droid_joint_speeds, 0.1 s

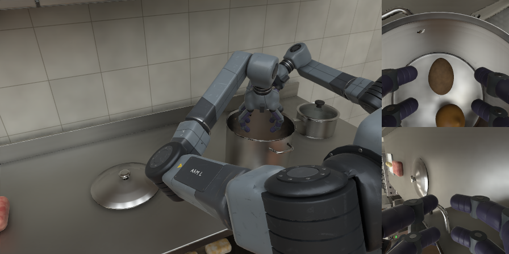R joints 69 25 -40 24 -79 99 -99, 794 -193 196, -5 83 -56, 4 -55 -83, 14, tips 22 -17 174, 22 16 173, -22 16 173, -22 -16 173. L joints 64 15 -57 85 -125 90 -66, 649 -130 165, 28 -25 -93, -54 -84 6, 68, tips 22 44 176, 22 -44 176, -22 -44 176, -22 44 176. Torso joints 710. Camera -105 462 699, 80 -33 -50, -40 -92 -2

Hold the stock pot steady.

[-0.02, 0.00, 0.00, 0.01, 0.00, -0.01, -0.01, 0.85, 0.000, -0.033, 0.012, 0.000, 0.046, 0.020, 0.000, 0.045, 0.020, 0.000, -0.045, 0.020, 0.05, 0.12, 0.34, 0.32, -0.03, 0.41, 0.26, 0.54, 0.000, 0.000, 0.000, 0.000, 0.000, 0.000, 0.000, 0.000, 0.000, 0.000, 0.000, 0.000, 0.012]
